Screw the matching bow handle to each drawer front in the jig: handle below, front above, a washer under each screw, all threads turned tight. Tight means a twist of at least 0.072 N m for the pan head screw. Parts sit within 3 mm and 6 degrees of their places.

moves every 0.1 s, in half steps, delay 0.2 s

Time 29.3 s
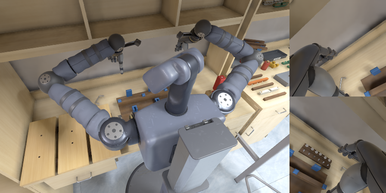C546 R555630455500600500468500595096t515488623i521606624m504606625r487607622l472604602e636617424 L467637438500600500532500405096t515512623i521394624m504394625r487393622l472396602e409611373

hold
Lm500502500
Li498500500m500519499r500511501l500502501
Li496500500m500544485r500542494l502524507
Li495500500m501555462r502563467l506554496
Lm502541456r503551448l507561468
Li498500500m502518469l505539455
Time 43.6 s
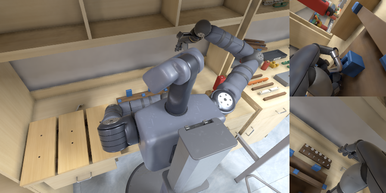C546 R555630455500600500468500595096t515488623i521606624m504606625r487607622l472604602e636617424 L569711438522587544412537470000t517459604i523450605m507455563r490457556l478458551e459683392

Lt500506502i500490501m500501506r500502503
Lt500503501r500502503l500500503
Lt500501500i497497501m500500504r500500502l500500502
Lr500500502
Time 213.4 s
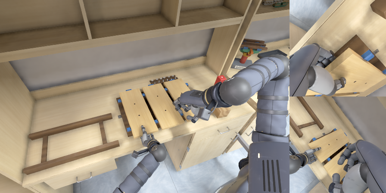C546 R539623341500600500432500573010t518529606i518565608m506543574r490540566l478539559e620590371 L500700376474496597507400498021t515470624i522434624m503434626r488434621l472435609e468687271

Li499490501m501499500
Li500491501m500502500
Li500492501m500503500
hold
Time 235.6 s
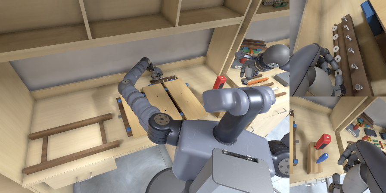C546 R613623391500600500529500596010t518529606i518565608m506543574r490540566l478539559e680590337 L527714499500600501417500444004t517468607i518440608m506457574r490459566l479461559e477657415

Lt501498498m500500497r500500497l501500497
Lt500496498i500503499
Lm500500497r500500497
Li500504499m500500497r500500497l500500498
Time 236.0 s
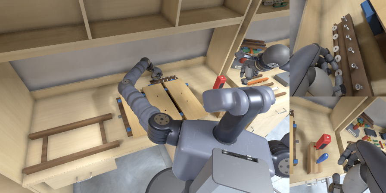C546 R613623391500600500529500596010t518529606i518565608m506543574r490540566l478539559e680590337 L527714499500600500417500444004t518468606i518440607m506457571r490459563l479461557e477658415

Lm500500497l500500498
Lm500500497r500500497l500500498
L500498500
L500490500m500500497r500499498l500499498
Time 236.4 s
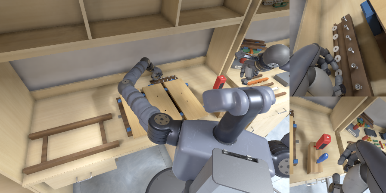C546 R613623391500600500529500596010t518529606i518565608m506543574r490540566l478539559e680590337 L527714499500600501417500444004t518467606i518440608m506457568r490460560l479461555e477657415

L500478500
L502468501e498478501
L501462498t500498499m500499499r499499499l500499499
L497448489
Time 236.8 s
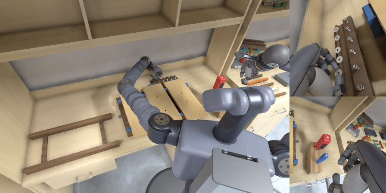C546 R613623391500600500529500596010t518529606i518565608m506543574r490540566l478539559e680590337 L527711499500600501417500444004t518467606i518440608m507457565r491459559l479460553e476657415

L491436472500504500500
L482432447500508500500
L474436424498512499500
L469446408498514499500
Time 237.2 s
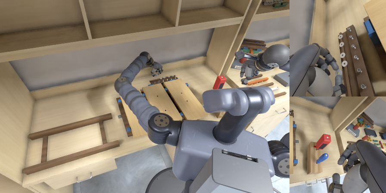C546 R613623391500600500529500596010t518529606i518565608m506543574r490540566l478539559e679591337 L526700495500600501416500445004t518467606i518440608m506456564r490458558l478459552e473651413

L467460399498516499500e430488434
L466474394498516499500e432490426
L467482392498516499500e437494423
L465490392498518499500
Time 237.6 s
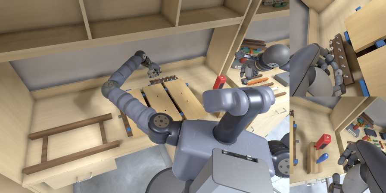C546 R613623391500600500529500596010t518529606i518565608m506543574r490540566l478539559e680591337 L520690476500600501411500454004t518467606i518440608m506456564r490458558l478459552e459648401

L465494392498518499500
L465498392498518499500
L465500390498516499500
L465500390498516499500
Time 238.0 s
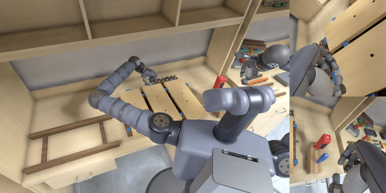C546 R613623391500600500529500596010t518529606i518565608m506543574r490540566l478539559e680590337 L512688453500600501406500465004t518467606i518440608m506456564r490458558l478459552e446647384

L465500392498518499500
L465500392498518499500e474506403
L463500391498518499500e482510399
L465500392498516499500e488510397
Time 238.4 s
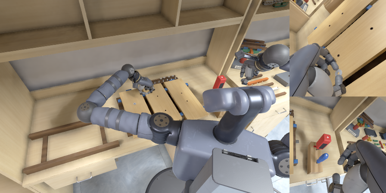C546 R613623391500600500529500596010t518529606i518565608m506543574r490540566l478539559e680590337 L505687430500600501403500477004t518467606i518440608m506456564r490458558l478459552e438647364

L466500394498516499500e499510398
L470504404498516499500e504510407
L475510422498512499500i501505497e507506419
L484526454498508499500e508504452
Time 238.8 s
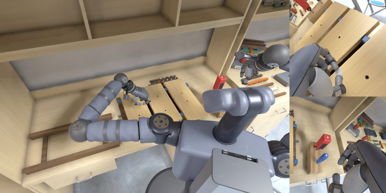C546 R613623391500600500529500596010t518529606i518565608m506543574r490540566l478539559e679591337 L498687407500600501401500488004t518467606i518440608m506456564r490458558l478459552e436650342

L493536481
L499526496
hold
L500500500
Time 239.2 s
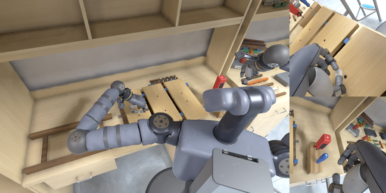C546 R613623391500600500529500596010t518529606i518565608m506543574r490540566l478539559e680590337 L495693399501600500400501493004t518468607i518440607m506456564r490458558l478459552e437651330

hold
L499502502
L499512502499500502500
L499520502
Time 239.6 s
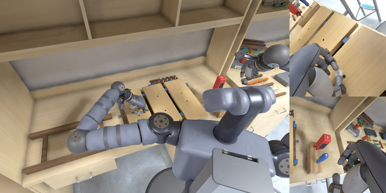C546 R613623391500600500529500596010t518529606i518565608m506543574r490540566l478539559e680590337 L495693399500600500400500493004t518468607i518440607m506456564r490458558l478459552e437651330

L500522500
L499518502
L498516501
L500512500t499498499i500503499
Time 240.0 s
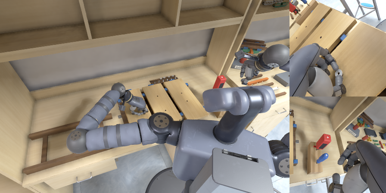C546 R613623391500600500529500596010t518529606i518565608m506543574r490540566l478539559e680590337 L495698399500600500400500493004t518468607i518440607m506456564r490458558l478459552e437650330

L500506500t500499500i500501500
Lt500501500i500499500
Lt501503501i500497500
Lt500504500i499496500
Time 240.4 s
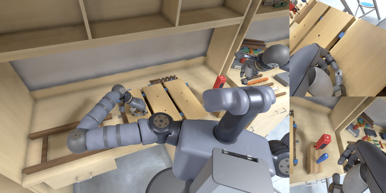C546 R613623391500600500529500596010t518529606i518565608m506543574r490540566l478539559e680590337 L494699399500600500400500493005t518468607i518440608m506456564r490458558l478459552e437650330

Lt500504500i499495500m500501504r500500502l500501502
Lm500500506r500500504l501503503
Lm500501507r500501503l501502505
Li500499500m500500506r500500502
